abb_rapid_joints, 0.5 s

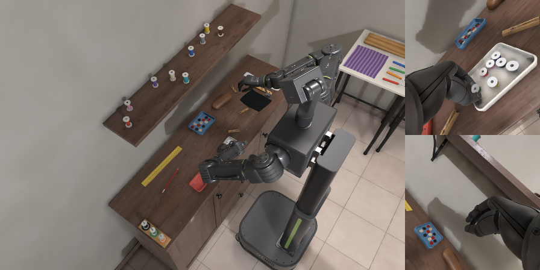R joints 72 82 -90 144 9 -44 77, 452 -196 580, 47 17 -87, 82 30 50, 4, tips 12 31 105, 20 47 105, 5 48 105, -9 34 56, -18 33 50. L joints 55 18 -114 91 9 -65 106, 422 10 240, 0 -1 -100, -100 9 0, 7, tips 13 -26 104, 13 -53 105, 6 -37 58, -8 -33 52, -17 -33 47. Torso joints 873. Base. Camera -154 796 1903, 38 -41 -83, -80 -60 -7
T_ROB_R: MoveAbsJ [72.4,81.7,-90.1,144.0,9.2,-44.4,77.3], vmax, fine, tool0;
T_ROB_R: g_MoveTo 4.3;
T_ROB_R: Set_thumb [12.2,31.0,104.9];
T_ROB_R: Set_index [19.6,47.5,105.2];
T_ROB_R: Set_middle [5.4,48.3,105.3];
T_ROB_R: Set_ring [-8.5,33.9,55.7];
T_ROB_R: Set_little [-17.6,32.6,50.2];
T_ROB_L: MoveAbsJ [54.8,18.0,-114.0,91.3,8.8,-65.0,105.9], vmax, fine, tool0;
T_ROB_L: g_MoveTo 7.0;
T_ROB_L: Set_thumb [12.7,-25.6,104.4];
T_ROB_L: Set_index [12.9,-53.4,105.3];
T_ROB_L: Set_middle [5.7,-37.1,57.7];
T_ROB_L: Set_ring [-8.4,-33.4,52.2];
T_ROB_L: Set_little [-17.3,-33.0,46.7];
Set_torso [872.7];
Set_base [0.0,0.0,0.0];

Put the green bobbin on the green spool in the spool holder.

T_ROB_R: g_MoveTo 4.4;
T_ROB_R: Set_thumb [12.7,31.3,104.3];
T_ROB_R: Set_index [20.4,47.8,105.9];
T_ROB_R: Set_middle [5.5,48.2,105.3];
T_ROB_R: Set_ring [-8.8,33.8,55.7];
T_ROB_R: Set_little [-17.3,32.6,50.2];
T_ROB_L: MoveAbsJ [57.9,19.4,-113.9,96.8,11.3,-68.4,105.8], vmax, fine, tool0;
T_ROB_L: g_MoveTo 0.0;
T_ROB_L: Set_thumb [13.8,-37.4,101.1];
T_ROB_L: Set_index [14.7,-42.1,102.2];
T_ROB_L: Set_middle [5.8,-37.1,53.0];
T_ROB_L: Set_ring [-8.2,-34.1,47.7];
T_ROB_L: Set_little [-17.8,-34.0,43.5];
Set_base [-0.1,-0.1,0.0];
